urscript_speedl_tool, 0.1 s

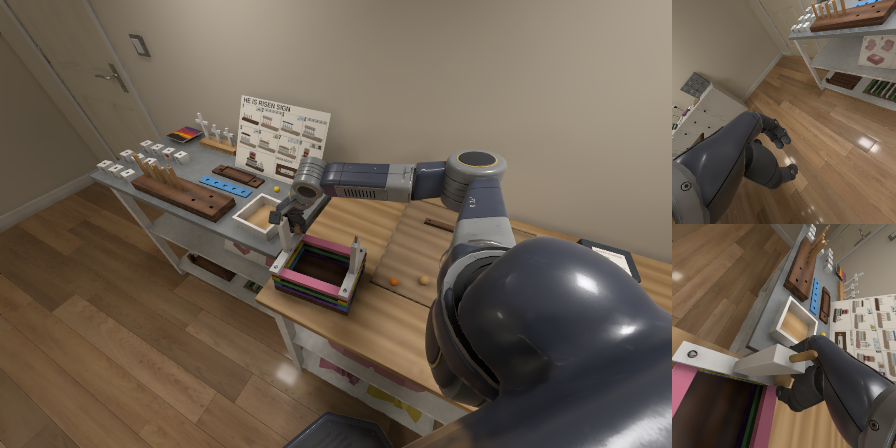R -110 531 487, 19 98 1, -78 14 61, 19, tips 8 30 123, 23 61 125, 6 67 125, -11 43 56, -22 42 51. L -537 400 -21, 0 100 0, 70 0 -72, 32, tips 15 -23 124, 23 -70 125, 7 -70 125, -10 -40 66, -22 -39 59. Base. Head -34 46. Camera 651, 0 72 69, 100 0 0

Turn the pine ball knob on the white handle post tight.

speedl(in_tool([0.007, -0.001, -0.002, 0.00, 0.01, 0.04]), a=5) # right
rq_move(255) # right
set_thumb([0.007, 0.010, -0.011]) # right
set_index([0.000, 0.000, 0.000]) # right
set_middle([0.000, 0.000, 0.000]) # right
set_ring([0.000, 0.000, 0.000]) # right
set_little([0.000, 0.000, 0.000]) # right
speedl(in_tool([-0.004, -0.002, 0.002, 0.00, 0.00, 0.00]), a=5) # left
rq_move(169) # left
set_thumb([0.000, 0.000, 0.000]) # left
set_index([0.000, 0.000, 0.000]) # left
set_middle([0.000, 0.000, 0.000]) # left
set_ring([0.000, 0.000, 0.000]) # left
set_little([0.000, 0.000, 0.000]) # left
set_base([0.000, 0.000, 0.00])
set_head([0.00, 0.00])
